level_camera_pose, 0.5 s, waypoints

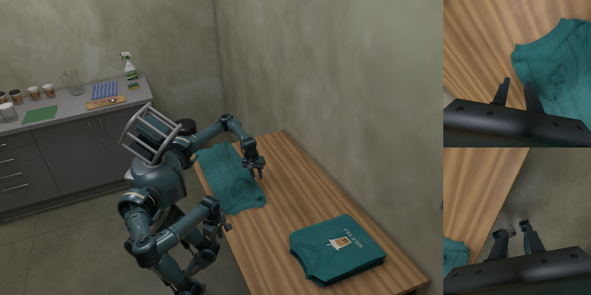R -127 1131 972, 3 100 2, -49 3 -87, 37. L 76 1131 1376, 15 99 1, -90 13 41, 31. Base. Camera 2095, -5 56 83, 100 10 0
R468783493503600502451503413037 L519783594515599501410513541031 B500500500

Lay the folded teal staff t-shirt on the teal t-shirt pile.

R471789532492598519430508429037 L523789592508597523402504518034
